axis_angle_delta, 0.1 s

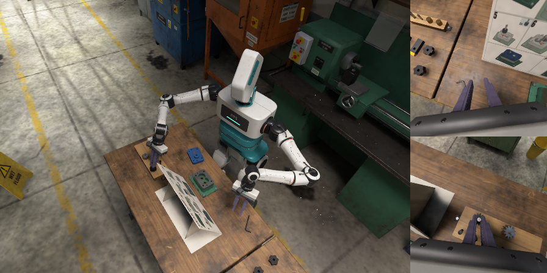R 599 -223 963, 34 1 -94, 4 -100 0, 11. L 488 341 999, 33 8 -94, 22 -98 0, 32. Base. Camera 1111 630 2310, -50 -44 -75, -69 72 4

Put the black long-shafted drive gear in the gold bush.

right position: -0.7 0.7 3.5; rotation: -0.17 0.02 0.98 1.0; gripper: 0.0
left position: 0.0 0.0 0.0
base: 0.0 0.0 0.0
